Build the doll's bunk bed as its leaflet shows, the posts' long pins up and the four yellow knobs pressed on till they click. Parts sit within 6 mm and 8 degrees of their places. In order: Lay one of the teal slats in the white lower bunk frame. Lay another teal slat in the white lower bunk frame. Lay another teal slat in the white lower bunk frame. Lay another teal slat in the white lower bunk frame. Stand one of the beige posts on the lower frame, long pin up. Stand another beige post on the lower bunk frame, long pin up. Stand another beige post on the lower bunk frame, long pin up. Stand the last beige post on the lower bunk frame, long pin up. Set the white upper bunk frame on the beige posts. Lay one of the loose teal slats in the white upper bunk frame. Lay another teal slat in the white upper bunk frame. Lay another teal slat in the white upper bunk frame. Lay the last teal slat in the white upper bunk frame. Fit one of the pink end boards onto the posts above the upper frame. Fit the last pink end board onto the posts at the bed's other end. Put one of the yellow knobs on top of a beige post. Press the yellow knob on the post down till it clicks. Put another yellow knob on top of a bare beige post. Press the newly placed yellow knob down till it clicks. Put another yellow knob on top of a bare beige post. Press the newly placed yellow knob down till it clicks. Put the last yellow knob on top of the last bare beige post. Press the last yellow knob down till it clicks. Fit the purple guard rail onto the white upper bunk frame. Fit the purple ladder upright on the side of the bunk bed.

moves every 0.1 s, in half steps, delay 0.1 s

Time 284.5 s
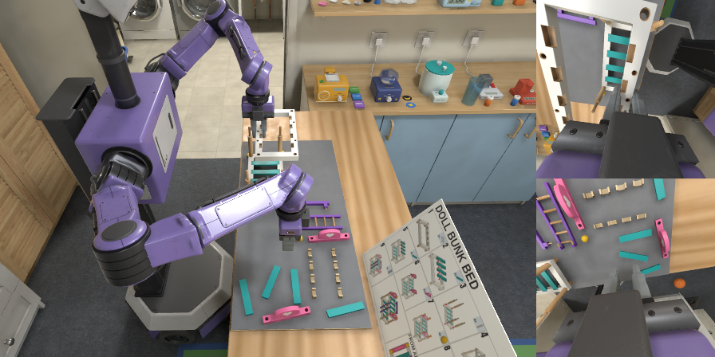C547 R508688369500600500501500400025e437627326 L483676461500600500400500499020e456614540

L458548493
L480540497
L494524498
hold
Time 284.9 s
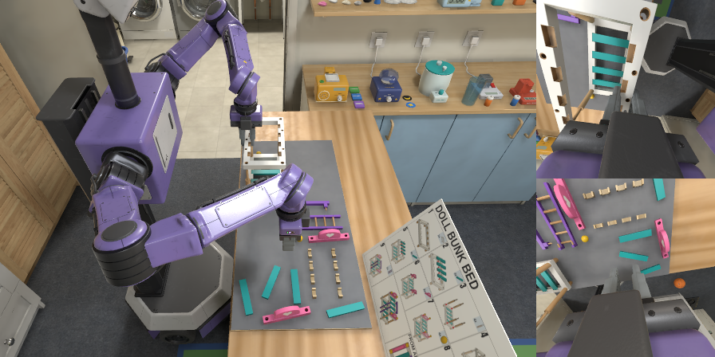C547 R508688369500600500501500400025e437627326 L478683461499600500400499499020e457615540

hold
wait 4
L498500500
L498502500498498498500
L500506498
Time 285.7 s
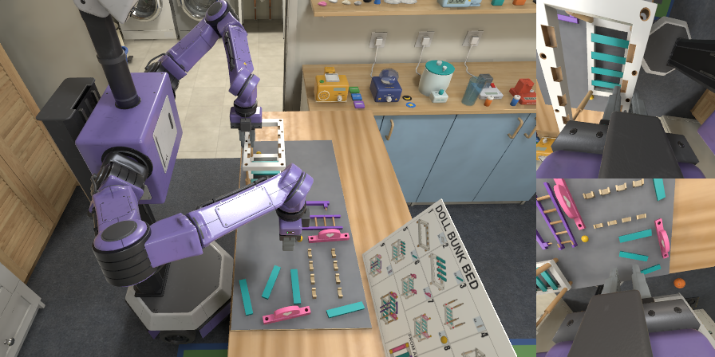C547 R508688369500600500501500400025e437627326 L478684460499600500400499499020e457615540

L500510500
L500514500
L500514500
L500514500
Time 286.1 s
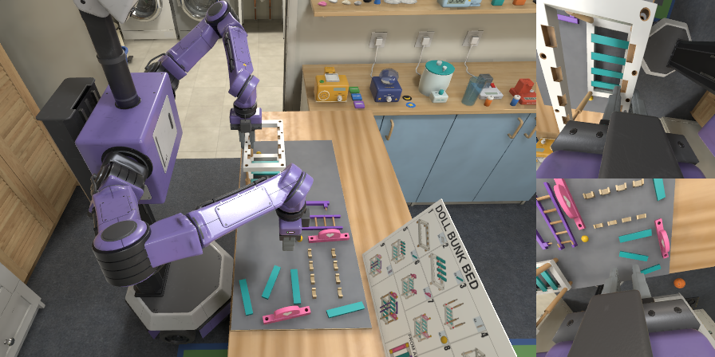C547 R508688369500600500501500400025e437627326 L478685460500600499400500498020e457616541

L500514500
L500514500
L500514500
L498514500e508512500
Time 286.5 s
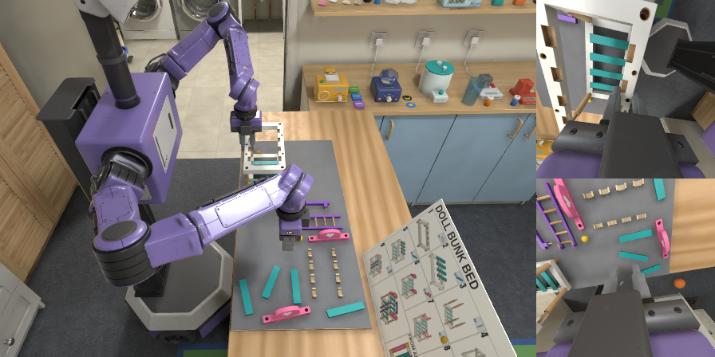C547 R508688369500600500501500400025e437627326 L478688460500600499400500498020e458616540

L498514500
L500514500
L500514500
L500514500
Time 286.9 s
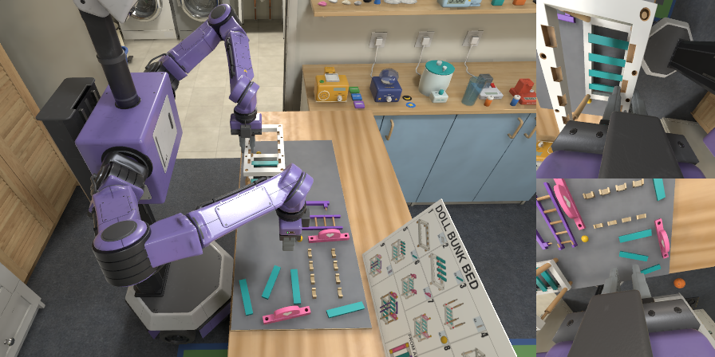C547 R508688369500600500501500400025e437627326 L478690460500600499400500498020e459618541

L500514500
L500514500
L500514500
L500514500
